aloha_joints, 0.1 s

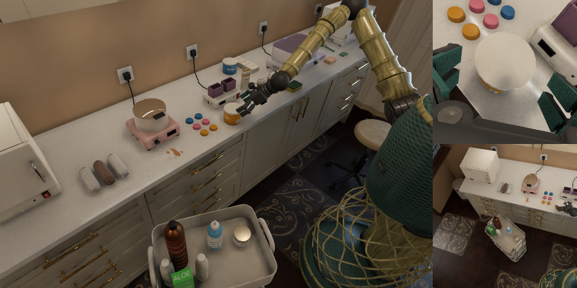R joints 150 48 18 124 56 43 93, 751 -362 1007, 70 -11 -70, -15 -99 0, 112. Torso joints 580. Camera 816 705 1763, 4 -72 -69, -100 -7 2
[2.625, 0.845, 0.320, 2.165, 0.972, 0.742, 1.618, 1.00, 0.580]

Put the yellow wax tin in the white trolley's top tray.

[2.535, 0.835, 0.348, 2.111, 0.918, 0.723, 1.650, 1.00, 0.580]
